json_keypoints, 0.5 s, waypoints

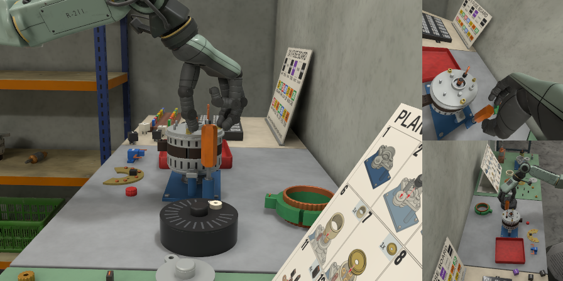R 581 -290 172, 0 0 -100, 100 2 0, 45, tips 20 24 148, 30 89 150, 8 88 149, -13 48 80. Base. Camera 238 -950 323, 45 86 -25, 89 -46 2
{"arm": {"points": [581.4, -290.3, 291.6, 548.2, -290.6, 171.7, 613.5, -289.2, 171.4], "thumb": [19.6, 23.9, 148.3], "index": [30.4, 88.7, 149.5], "middle": [7.8, 87.9, 149.4], "ring": [-13.4, 48.4, 79.9]}, "base": [0.0, 0.0, 0.000]}

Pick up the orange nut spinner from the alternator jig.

{"arm": {"points": [581.0, -290.2, 248.6, 547.9, -290.6, 128.7, 613.4, -289.2, 128.5], "thumb": [19.8, 23.7, 148.3], "index": [30.3, 88.7, 149.5], "middle": [7.8, 88.0, 149.4], "ring": [-13.4, 48.4, 80.6]}}
